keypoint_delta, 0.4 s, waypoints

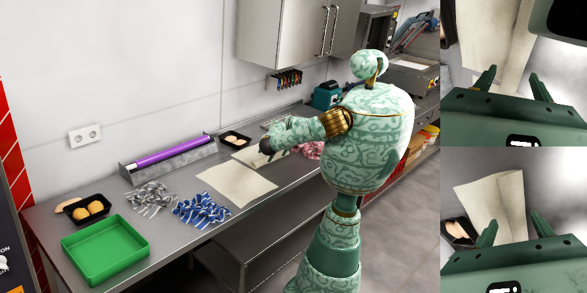R 374 1043 1878, -22 94 24, 63 33 -70, 70. L 283 1042 1802, -21 95 25, 63 33 -70, 70. Base. Camera 1105, 1 48 88, 100 -3 0

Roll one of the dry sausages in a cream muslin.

R513519488476466524466497534 L513520486466496536476465526 B500500500
